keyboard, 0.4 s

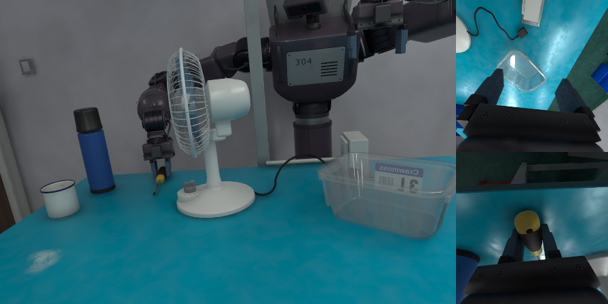R -258 342 1051, 1 99 -14, 100 -1 2, 33. L 344 19 805, 0 100 0, 99 0 -14, 94. Camera 1113, -3 27 96, 99 11 0

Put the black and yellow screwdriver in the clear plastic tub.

R> d1 r14 x32 L> a1
